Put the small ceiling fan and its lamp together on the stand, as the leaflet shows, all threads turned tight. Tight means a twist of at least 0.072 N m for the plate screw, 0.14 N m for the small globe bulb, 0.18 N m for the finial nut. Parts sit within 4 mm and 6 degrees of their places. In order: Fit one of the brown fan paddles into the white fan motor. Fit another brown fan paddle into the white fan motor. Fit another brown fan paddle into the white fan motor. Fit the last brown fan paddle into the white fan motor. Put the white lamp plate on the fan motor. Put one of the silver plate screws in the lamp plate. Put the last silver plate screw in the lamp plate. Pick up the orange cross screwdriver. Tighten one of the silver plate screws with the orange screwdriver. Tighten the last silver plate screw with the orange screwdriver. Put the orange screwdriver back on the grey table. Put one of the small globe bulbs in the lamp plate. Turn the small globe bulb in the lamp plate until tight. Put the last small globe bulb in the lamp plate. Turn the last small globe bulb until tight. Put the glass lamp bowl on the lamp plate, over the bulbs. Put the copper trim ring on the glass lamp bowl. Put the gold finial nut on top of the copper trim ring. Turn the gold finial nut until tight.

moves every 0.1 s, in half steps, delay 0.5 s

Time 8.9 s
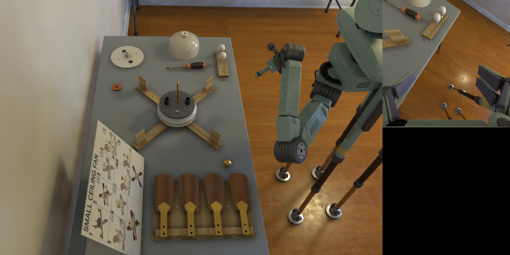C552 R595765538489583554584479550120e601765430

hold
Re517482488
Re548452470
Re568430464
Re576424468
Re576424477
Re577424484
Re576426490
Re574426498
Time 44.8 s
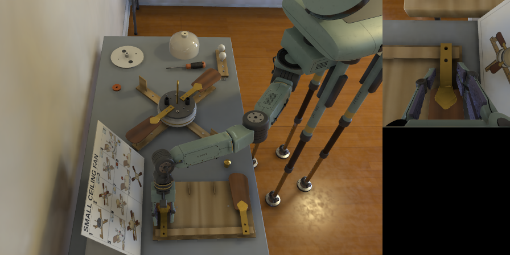C552 R487810382502591458400500495046e567752446

hold
hold
hold
hold
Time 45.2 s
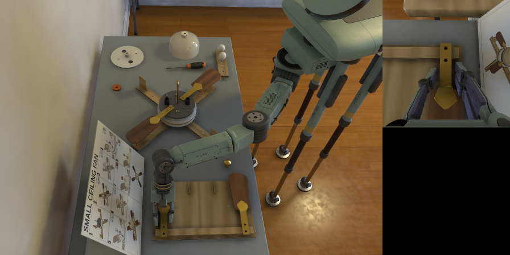C552 R487810382502591458400500495035e567752446

hold
R500496500
R500490500
R500476500
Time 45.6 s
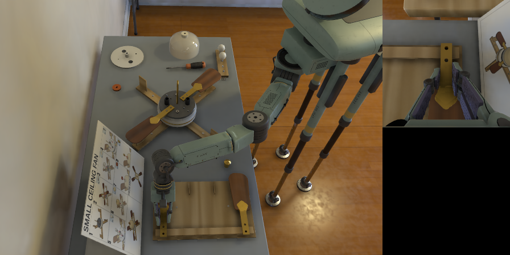C552 R487810382502591458400500495024e567752446

R502462501
R502454501
R500454500
R500464500
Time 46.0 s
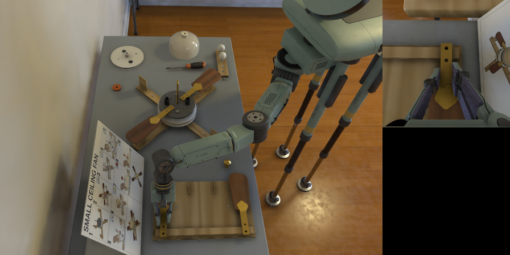C552 R487810382502591458400500495023e567752446

R500476500
R500490500
hold
hold
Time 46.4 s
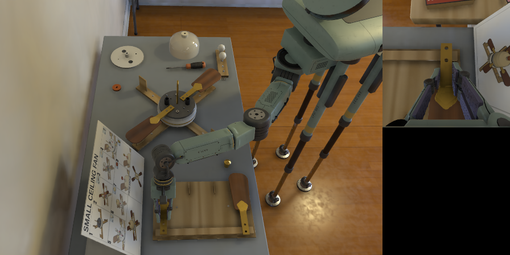C552 R487801382502591458400500495023e567748447

R503494512500508500500
R507490528500518500500
R513482551502532501500
R517476575502544501500
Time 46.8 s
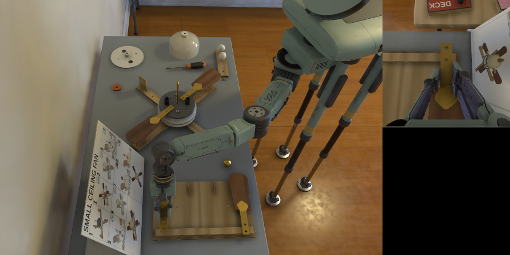C552 R487798382502591458400500495023e567746447

R520468596502558501500
R524464611503566499500
R526466617503570499500
R526468621503572499500
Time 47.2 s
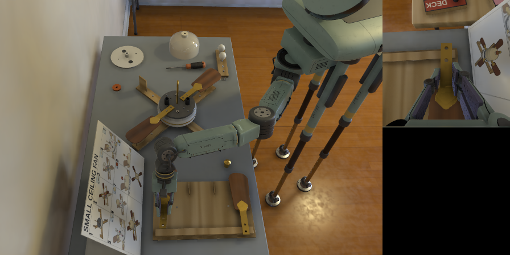C552 R488797386498590457400500504023e571744445

R526472621503572499500
R526474621503574499500e561506494
R526480621501574498500e552516494
R526484621501574498500e541522493
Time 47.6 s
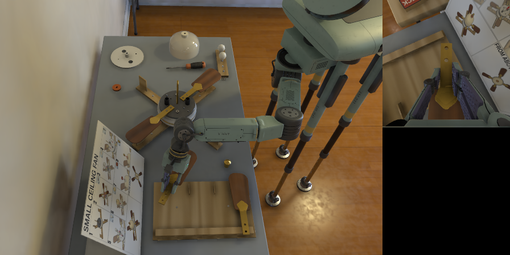C552 R492790406480590462411500545023e592737440

R526488621503572499500
R526490621503572499500
R527496620501572498500
R528504618501572498500
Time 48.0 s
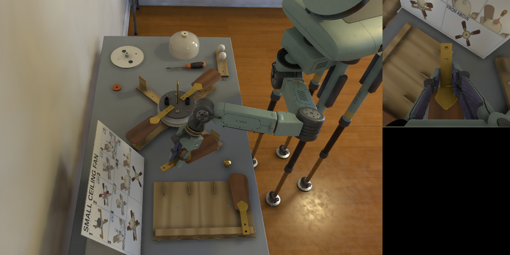C552 R498784432463590477446500584023e609735438

R530512621503574499500
R529520619503572499500
R528524607501566498500
R525526586501554498500
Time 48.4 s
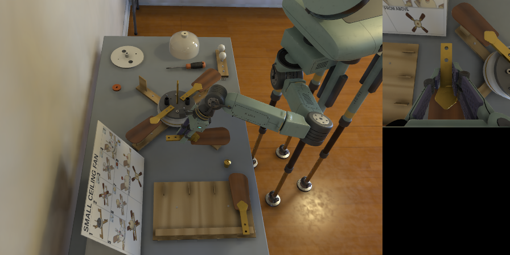C552 R504782458457590498495501600023e616740437

R519522562501540498500
R510514538501524498500
R505506518501512498500
R502502505
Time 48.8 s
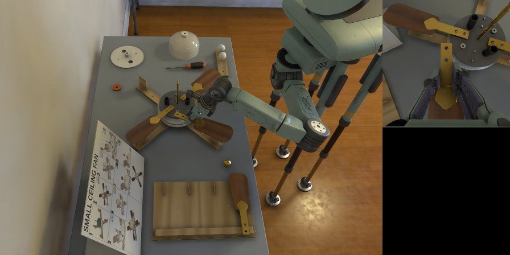C552 R511786485463590521550501587023e614749435

hold
hold
hold
R500502500
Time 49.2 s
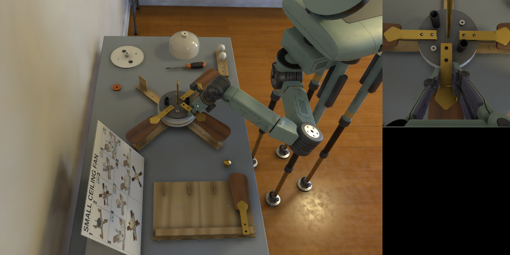C552 R514789494468591528566500575023e611752434

R500504500
R500508500
R500510500
R500510500
R500510500
R500510500
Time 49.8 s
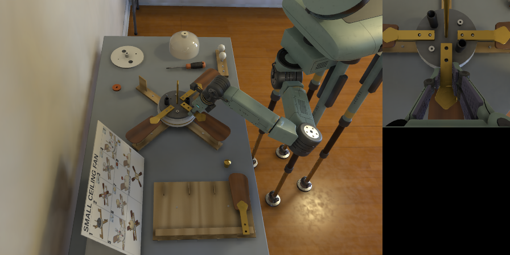C552 R514790494469590529567500574023e611753434

R500510500
R500510500
R500508500
R500506500
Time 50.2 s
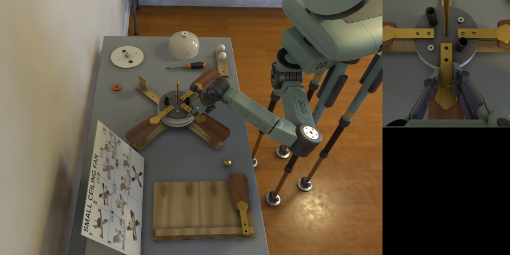C552 R514792494468590529567500574023e611754434

R500506500
R500500500
hold
hold
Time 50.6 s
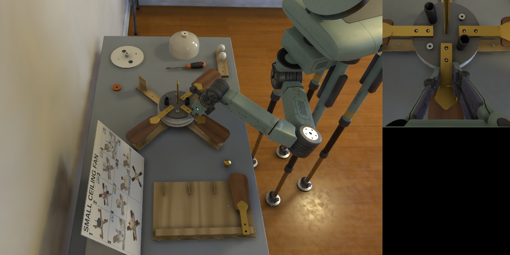C552 R514794494469591529567500574023e611755434

hold
hold
hold
R500500500500500500514
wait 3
R500498500
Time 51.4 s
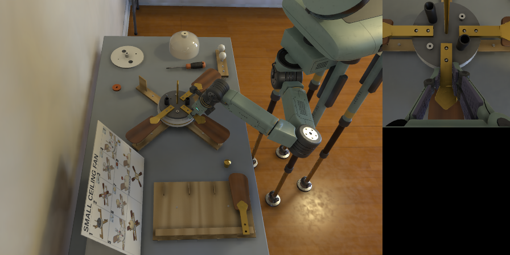C552 R514794494468590529567500574023e611755434

R500492500
R500482500497500501500
R502466496
R506454487496502503508
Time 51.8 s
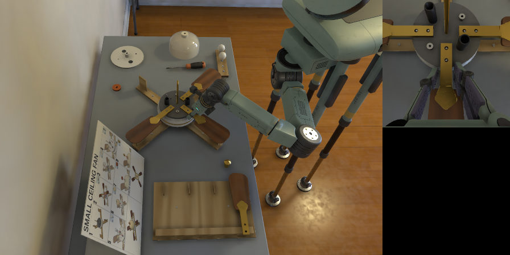C552 R514794494468590529567500574038e611755434

R515448465492504507500
R524450441483506512500
R536462413474510516500
R544476395467514517500
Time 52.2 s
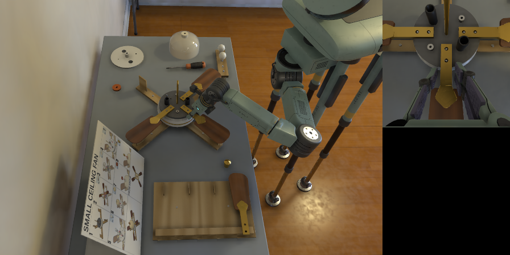C552 R514792494468591528567501574038e611754434

R551488380462516515500
R552498379460516509500
R553504377460516501500
R555510373461518494500
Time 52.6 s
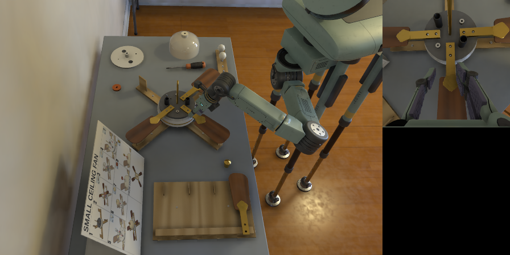C552 R517782487464591523569509572045e617750435

R556516374464518487500
R556520376471518482500
R555524378478520476500
R556528376484520472500
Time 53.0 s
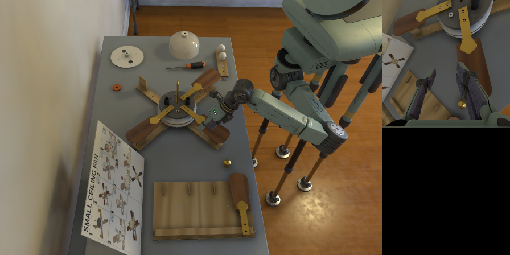C552 R527778463456590504574534559045e636753437

R554534379491520469500
R557538378499522466500
R554540384507524468500
R550540387510522469500
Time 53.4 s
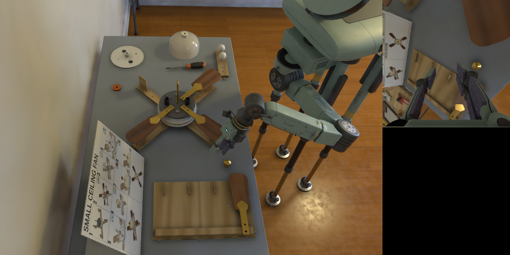C552 R538781437461591487583541538046e647754441

R543536401512520475500
R536530420512516479500
R526524442509512486500
R514514467504508491500
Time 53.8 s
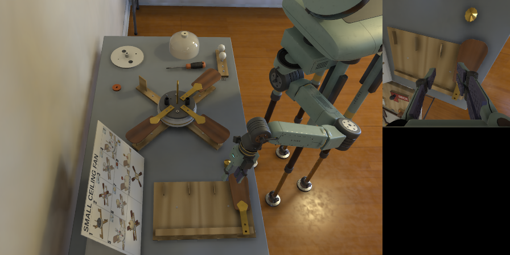C552 R552789408482597487596521520046e645752441

R504506487
hold
R498500499
hold
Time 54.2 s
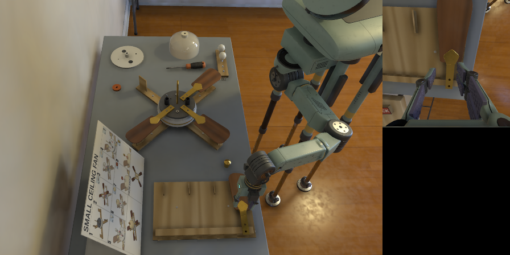C552 R561796388497600498600503507046e636752438

R500502500
R498506499
R498512499
R497520501
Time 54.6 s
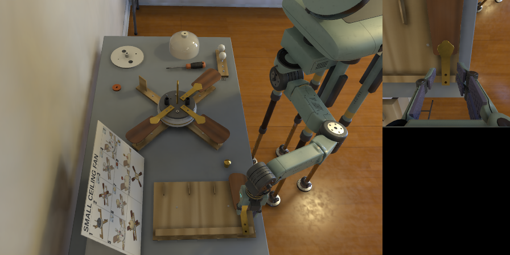C552 R562797385500600500600500504046e635752437

R499528502
R500534500502498501500
R498536499
R498532499
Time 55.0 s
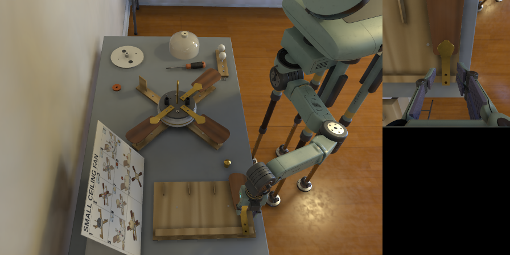C552 R562798385500600499600500505046e635752437

R500524500
R500516500
R500508500
R500504500
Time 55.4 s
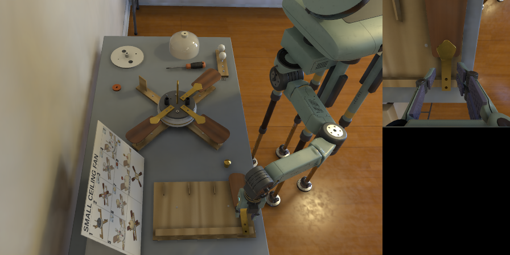C552 R562804385500600500600500505046e635755437

hold
R500500500500500500466
hold
hold
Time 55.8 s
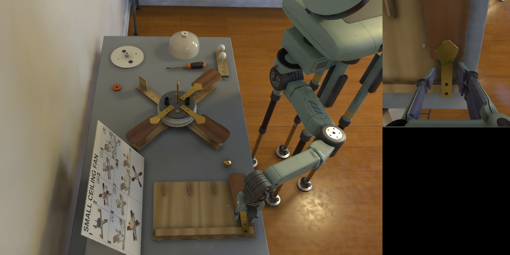C552 R562809385500600500600500505046e635757437

hold
hold
hold
hold
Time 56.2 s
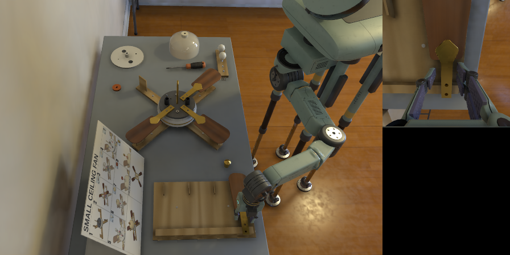C552 R562809385500600500600500505043e635758437

hold
hold
R500496500
R500492500
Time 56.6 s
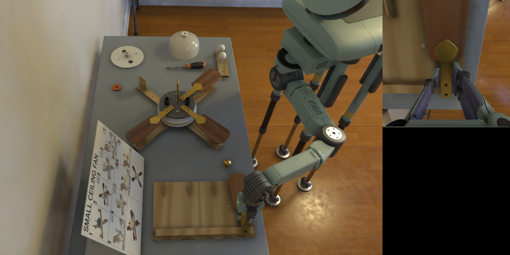C552 R562809385500600500600500505024e635758437

R500480500
R500466500
R500456500
R500456500
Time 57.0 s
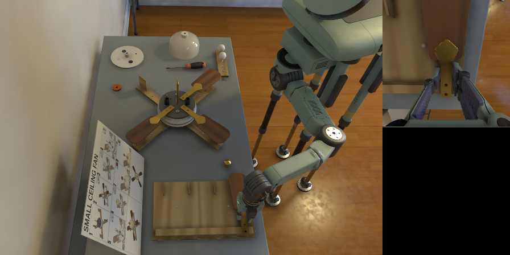C552 R562809385500600500600500505024e635758437

R500462500
R500472500
R499486502
R499494502
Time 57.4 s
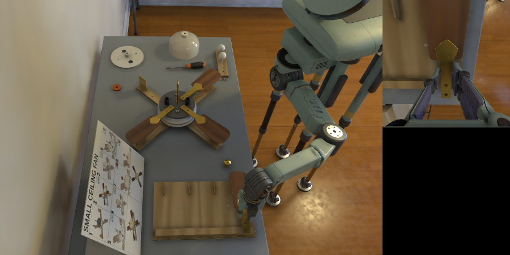C552 R562804385500600500600500505023e635755437

R500498500
hold
hold
R494496508
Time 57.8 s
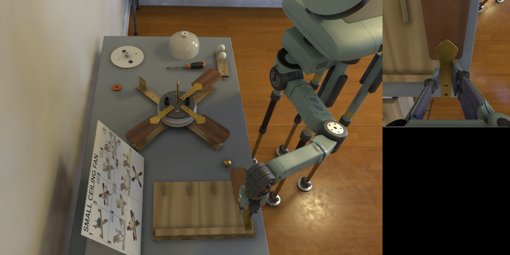C552 R562797385500600500600500505023e634751437

R485488517500498500500
R468474538500494500500
R451462556502490501500e483458503
R436452573503486499500
R425444586501484498500
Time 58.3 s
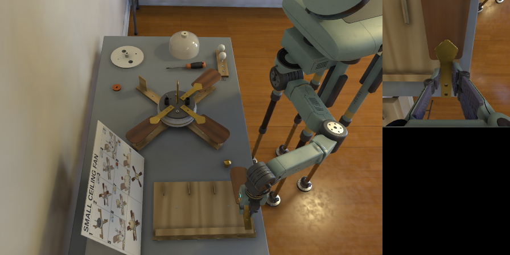C552 R562796385500600500600500505023e634751437

R419442594500484500500
R420444592502484501500
R417446598502484501500
R416452600502486501500
